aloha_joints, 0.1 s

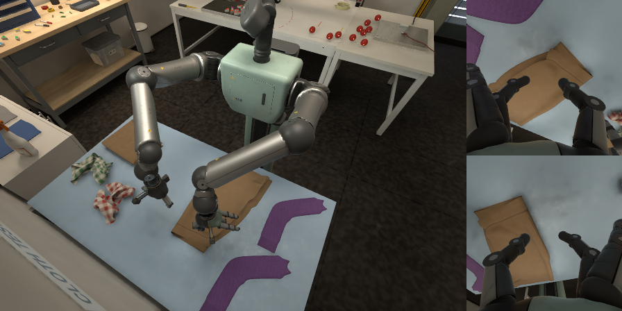R joints 109 17 -122 75 -69 24 -110, 629 -148 971, 0 -1 -100, -21 -98 1, 48, tips 0 -33 145, 23 103 129, 0 32 147, -23 103 129. L joints 111 8 -128 72 -62 30 -78, 630 87 972, 0 0 -100, 60 -80 0, 48, tips 0 33 145, 23 -101 131, 0 -32 146, -23 -103 129. Torso joints 748. Base. Camera 847 301 1824, -53 -29 -80, -48 88 0
[1.943, 0.135, -2.233, 1.265, -1.083, 0.529, -1.365, 0.38, 0.000, 0.033, 0.145, 0.023, -0.101, 0.131, 0.000, -0.032, 0.146, -0.023, -0.103, 0.129, 1.902, 0.293, -2.135, 1.307, -1.206, 0.420, -1.927, 0.38, 0.000, -0.033, 0.145, 0.023, 0.103, 0.129, 0.000, 0.032, 0.147, -0.023, 0.103, 0.129, 0.748, 0.000, 0.000, 0.000]

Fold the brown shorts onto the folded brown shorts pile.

[1.928, 0.110, -2.230, 1.207, -1.102, 0.547, -1.552, 0.37, 0.000, 0.033, 0.145, 0.023, -0.103, 0.128, 0.000, -0.032, 0.146, -0.023, -0.103, 0.129, 1.895, 0.236, -2.151, 1.233, -1.201, 0.455, -1.989, 0.37, 0.000, -0.034, 0.145, 0.023, 0.103, 0.129, 0.000, 0.032, 0.146, -0.023, 0.103, 0.128, 0.748, 0.000, 0.000, 0.000]
